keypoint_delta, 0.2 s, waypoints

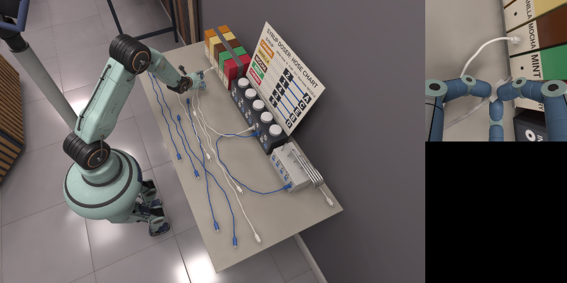R -66 998 960, 41 60 68, 90 -40 -19, 12, tips 0 -15 132, 9 5 129, -14 8 133. Base. Camera 1086, 0 87 49, 100 1 0

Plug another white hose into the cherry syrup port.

R519497521562511442536521433t500506496i498499499m507493495 B500500500
